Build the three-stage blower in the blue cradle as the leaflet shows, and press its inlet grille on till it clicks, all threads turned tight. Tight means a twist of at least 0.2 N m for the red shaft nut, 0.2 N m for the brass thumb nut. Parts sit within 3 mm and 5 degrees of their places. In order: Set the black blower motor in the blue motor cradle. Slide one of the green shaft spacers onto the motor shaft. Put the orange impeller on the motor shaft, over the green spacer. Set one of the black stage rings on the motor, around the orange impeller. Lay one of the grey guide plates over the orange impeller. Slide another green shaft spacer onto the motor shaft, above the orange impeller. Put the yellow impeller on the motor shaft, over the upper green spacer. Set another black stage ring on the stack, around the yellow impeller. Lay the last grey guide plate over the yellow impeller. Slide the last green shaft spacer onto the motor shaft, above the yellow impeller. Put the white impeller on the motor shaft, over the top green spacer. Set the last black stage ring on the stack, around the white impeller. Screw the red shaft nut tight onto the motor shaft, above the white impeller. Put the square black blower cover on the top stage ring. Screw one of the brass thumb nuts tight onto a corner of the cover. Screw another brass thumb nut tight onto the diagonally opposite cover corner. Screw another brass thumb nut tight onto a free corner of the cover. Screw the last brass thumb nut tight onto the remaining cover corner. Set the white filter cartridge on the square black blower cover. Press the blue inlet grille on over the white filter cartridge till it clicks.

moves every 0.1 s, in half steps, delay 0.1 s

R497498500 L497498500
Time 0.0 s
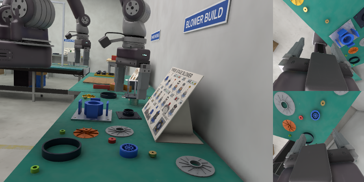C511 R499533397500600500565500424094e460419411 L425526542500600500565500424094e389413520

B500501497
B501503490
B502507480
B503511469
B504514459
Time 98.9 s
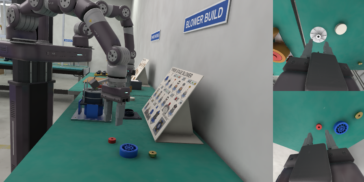C511 R486565424500600500579500438045e440463451 L490566618500600500487500401040e472442605

L497556500
L497550500
L498536501
L497522500
L497510500
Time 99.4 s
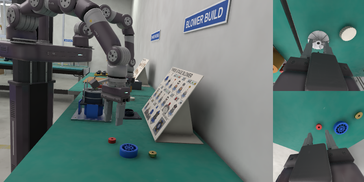C511 R486565424500600500579500438045e440463451 L490580618500600499487499401040e476455608

hold
hold
L499498498500500500460
hold
hold
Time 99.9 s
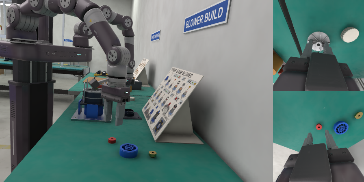C511 R486565424500600500579500438045e440463451 L490582618500600500487500401035e476456609

hold
hold
hold
L495474494
L494452482
L487446454500504500500
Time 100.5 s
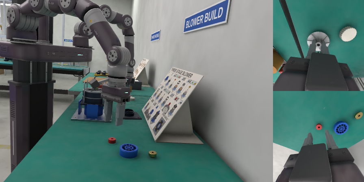C511 R486565424500600500579500438045e440463451 L490578617500600500487500401020e476454608

L483452427500506500500
L481454408500508500500
L477458401498508501500
L476458399498508501500
L477458401498508501500
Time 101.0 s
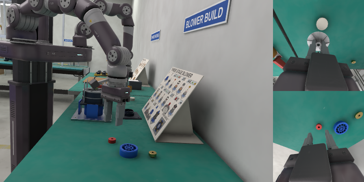C511 R486565424500600500579500438045e440463451 L485566596501600500481500402020e475440594

L479458399498508501500
L480458401498510501500
L481456398498510501500
L479454399498508501500
L476454399498508501500
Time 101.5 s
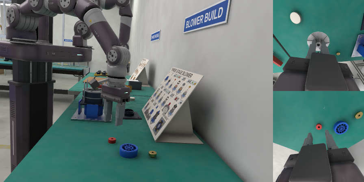C511 R486565424500600500579500438045e440463451 L480556569501600501473501404020e472429571

L477454401498508501500
L475454400498506501500
L469454400498504501500
L467456401
L466456399497502502500
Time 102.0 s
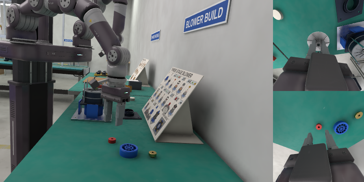C511 R486565424500600500579500438045e440463451 L472545543501600501468501405020e466418548

L468456398
L468458398
L468464398
L461476396
L462484397
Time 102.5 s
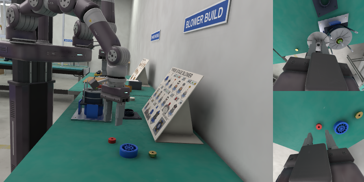C511 R486565424500600500579500438045e440463451 L463535516500600501468501405020e450411534

L463492402
L470496420
L477496442
L488496472
L495498491
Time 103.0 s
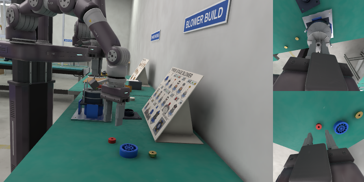C511 R486565424500600500579500438045e440463451 L456534495500600501468501405020e442414525

hold
hold
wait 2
L498500504
L499500506
hold
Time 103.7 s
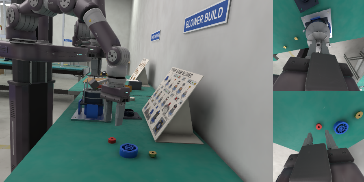C511 R486565424500600500579500438045e440463451 L456534495500600500468500405020e441414524

L500498503
hold
hold
L498512501
L500526503
L500528503
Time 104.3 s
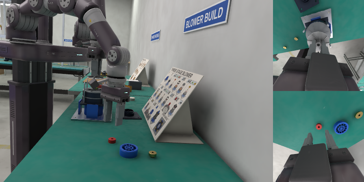C511 R486565424500600500579500438045e440463451 L456536495500600500468500405020e442415524

L500522500
L498522501
L497522502
L498520504
L500518503
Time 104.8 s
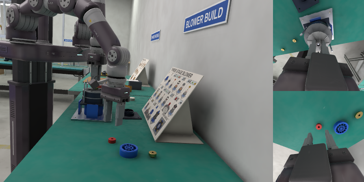C511 R486565424500600500579500438045e440463451 L456543495500600500468500405020e444420519

L498516501
L498514501
L498508501
L500502503
hold
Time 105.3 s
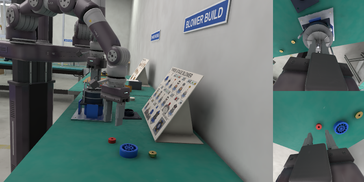C511 R486565424500600500579500438045e440463451 L456546495500600500468500405020e445423516

hold
L500500503500500500514
hold
hold
L498498501
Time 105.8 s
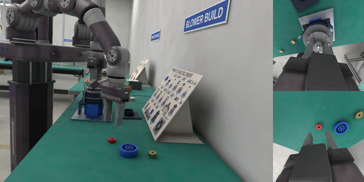C511 R486565424500600500579500438045e440463451 L456547495500600500468500405034e445423516

L498484501
L498460501
L505446509500500500488
L516448520
L535468538
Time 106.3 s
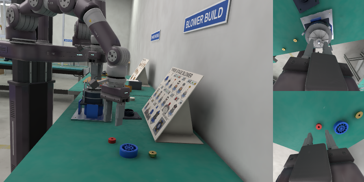C511 R486565424500600500579500438045e440463451 L457538496500600500468500405034e444418521

L557490557
L571506571
L576514577
L575518576500500497500
L575524579
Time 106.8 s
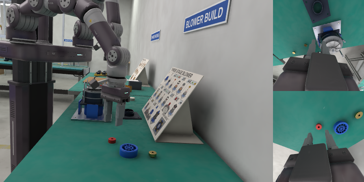C511 R486565424500600500579500438045e440463451 L474538512499600499468499405022e454415531

L575528576
L575528576
L576530577
L576530577
L575528576
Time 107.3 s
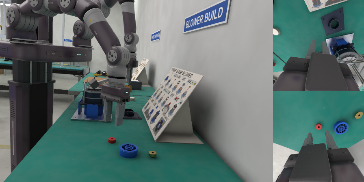C511 R486565424500600500579500438045e440463451 L494545532499600499468499405022e471421542

L575528576
L575528576
L575528576
L575528576
L575528576
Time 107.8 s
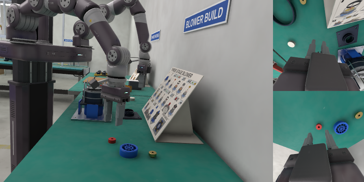C511 R486565424500600500579500438045e440463451 L515553552499600499468499405022e485431556

L575528576
L574528574
L564524564
L548518548
L529510530
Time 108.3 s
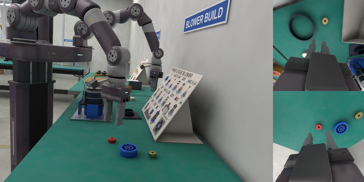C511 R486565424500600500579500438045e440463451 L534561570499600499468499405022e493444570

L513504513
hold
hold
hold
hold
hold
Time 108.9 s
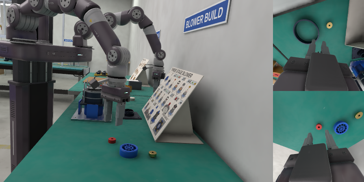C511 R486565424500600500579500438045e440463451 L537562573500600500468500405022e495448572

L498496497
L496496495
hold
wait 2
L498520501
L498542501
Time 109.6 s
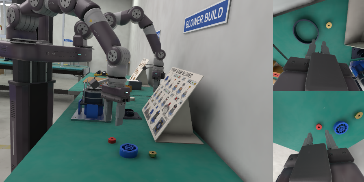C511 R486565424500600500579500438045e440463451 L537562573500600500468500405022e495448572

L498554501
L498556501
L496550501
L497540500
L497522500
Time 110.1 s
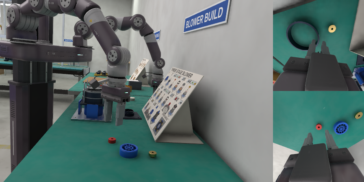C511 R486565424500600500579500438045e440463451 L537576573499600500468499405022e498459572

L497510500
hold
hold
L497498500502500499478
hold
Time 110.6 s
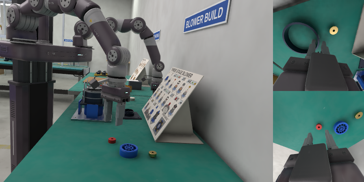C511 R486565424500600500579500438045e440463451 L537579573500600500468500405022e499463572

L497498500500500500500
hold
hold
hold
L493474495500502500500
L486452488500504500500
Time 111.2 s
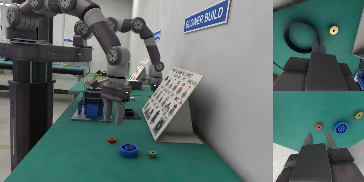C511 R486565424500600500579500438045e440463451 L537579573500600500468500405005e499463572

L465444472500510500500
L444448455500518500500
L431452445500524500500
L423454438500526503500
L422456437500526503500
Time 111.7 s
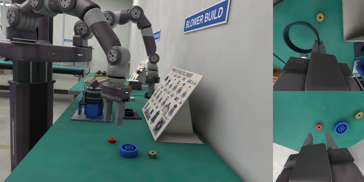C511 R486565424500600500579500438045e440463451 L526567564501600500456501410005e494446566

L421456435500526503500
L422456437500526503500
L422456437498528501500
L422456437498528501500
L422456437501526502500
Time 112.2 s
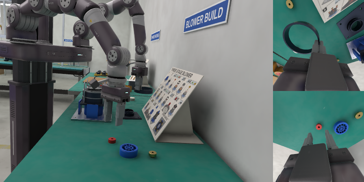C511 R486565424500600500579500438045e440463451 L506555547501600500436500424005e483431553

L422456437501526502500
L422456437498526501500
L422458437498526501500
L422458437498526501500
L424458436500528503500
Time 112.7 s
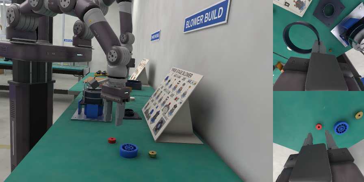C511 R486565424500600500579500438045e440463451 L486544530501600500419501441005e467419541

L422458437500528503500
L421464435500526503500
L419470434498528501500
L417476433498528501500
L417482433498528504500
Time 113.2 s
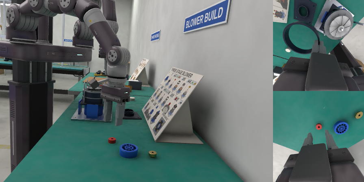C511 R486565424500600500579500438045e440463451 L465534513501600501407502464005e448411534

L417488433498528504500
L421494435498528501500
L435496447498522501500
L456496464500516503500
L475498481
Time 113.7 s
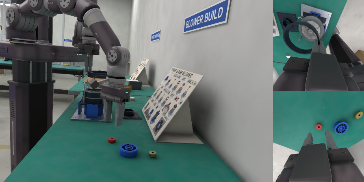C511 R486565424500600500579500438045e440463451 L445531496501600501401501487005e434411526

L491500495498502501500
hold
L500498503
hold
hold
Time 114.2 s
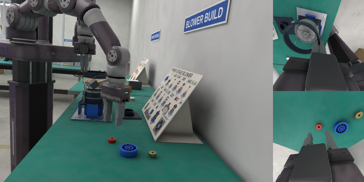C511 R486565424500600500579500438045e440463451 L442531494500600500400500491005e432412525

hold
L501500504
hold
L498498504
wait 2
R500520500 L500512500
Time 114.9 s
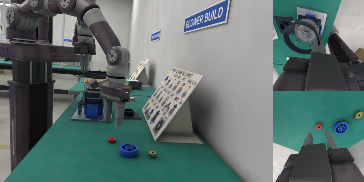C511 R486565424500600500579500438045e440463451 L442531494500600500400500491005e432412525

R501542502 L500524500
R501556502 L500526500
R502556499 L500522500
R500550500 L500522503
R498538501 L498524504
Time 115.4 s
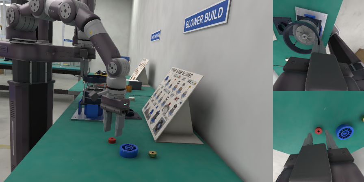C511 R487576423500600500579500438045e441473450 L442537493500600500400500491005e434415521

R500522503 L498530504
R500512503499500498460 L498534501
R498504501500500500460 L500528503
R498498501500500500466 L501518502
L500508503
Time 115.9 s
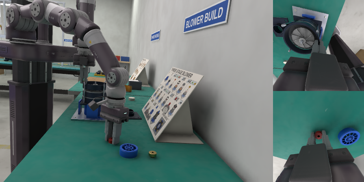C511 R487582423500600500579500438025e441480450 L442545494500600500400500491005e435421516

hold
hold
L498498501
hold
hold
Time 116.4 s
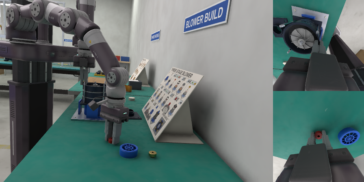C511 R487582423500600500579500438025e441480450 L442546494500600500400500491005e435422515

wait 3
R499496506
hold
hold
R500498503
hold
L500500503502500499511
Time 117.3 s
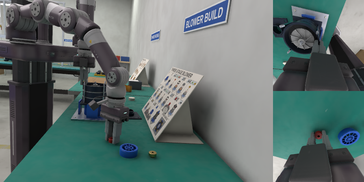C511 R487582424500600500579500438025e441479450 L442546494500600500400500491005e435422515

hold
hold
hold
R498494504 L498494501
R496476508500496500500 L498476501
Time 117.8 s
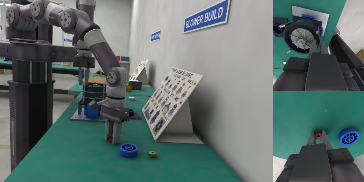C511 R487582424500600500579500438025e441479450 L442546494500600501400500491016e435422515

R494452515500490500500 L501454504498500501527
R483436536500474500500 L510448513498498501500
R470432562500456503500 L527456522500494500500
R464430577500444503500 L551474536500486500500
R463432583501440502500 L574492549500482500500
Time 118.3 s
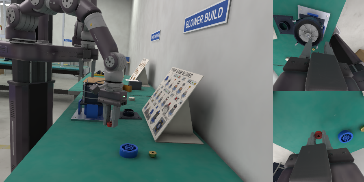C511 R483568433501600499591499459025e441462454 L446536496500600500401500487043e436415523

R463434585502438503500 L586502557500480500500
R463434585502436503500 L588504560500478497500
R462434584502436503500 L590504562500476497500
R460434582501438502500 L588504560502478499500
R459436583501438502500 L588504560502478499500
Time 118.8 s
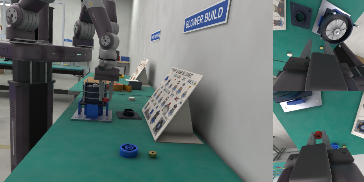C511 R473551456501600499599500516025e435439468 L470536511499600499405499468043e450414532

R460438585502436503500 L590504559502478496500
R458446589502432503500 L590504559502478496500
R458454592502430503500 L590504559502478499500
R456466596501428502500 L591504560502478499500
R458478595501428502500 L591504560503478498500
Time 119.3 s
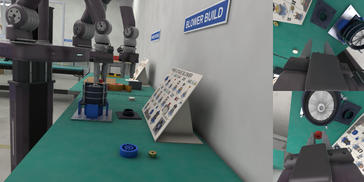C511 R463537479500600499570500571025e425423483 L494538527499600499414498449043e465417542

R464488577502442503500 L587504559502478496500
R473494557504458502500 L589504557500478497500
R482498532503476500500 L589504557502478499500
R492500512501490502500 L592506558502478499500
L589514557503478498500
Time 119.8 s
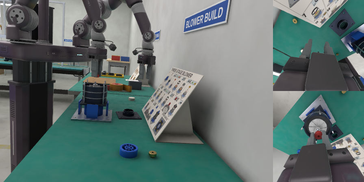C511 R456535495500600500537500593025e419418493 L518539542499600499426499433043e477424553

L585526555502478496500
L578546550500480497500
R497498500 L568564543500482497500
L557576537502486499500
L545582528502488499500
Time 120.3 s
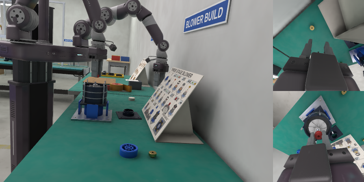C511 R457535495499600500536500593025e420418493 L539551556499600499439499421043e490440561

L532574521502492496500
L520554515502494496500
L509528508
hold
hold
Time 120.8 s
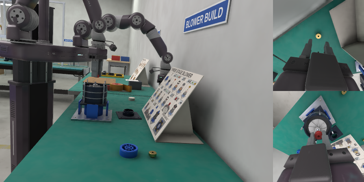C511 R457535495499600500536500593025e420418493 L546565560499600500444500417043e497458563

L499498498
hold
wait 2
R498500497 L498498497
hold
hold
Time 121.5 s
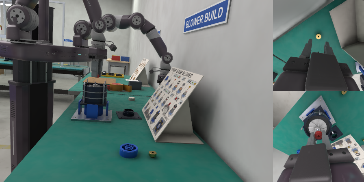C511 R457535495499600500536500593025e420418493 L546565560500600500444500417043e497458563

L497496500
hold
R496500498
R496504498500500497500
R496506498
R496508498
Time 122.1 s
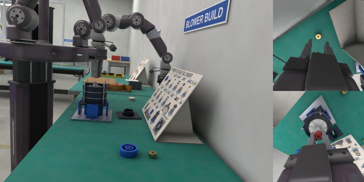C511 R457535495500600500536500593025e420419492 L546565560500600500444500417043e497458563

R496508498502500499500
R496508498
R496508498
R499508498
R499508498
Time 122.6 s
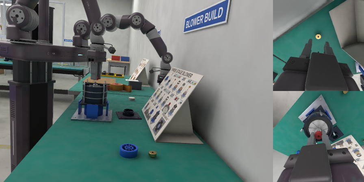C511 R456538494501600501536499593025e421420492 L546565560500600500444500417043e497458563

R497508500
R497508500
R497508500
R497508500
R497508500
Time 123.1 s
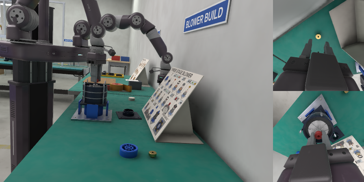C511 R456541494501600501536499593025e423422492 L546565560500600500444500417043e497458563

R497508500
R497508500
R498508501
hold
R497498500
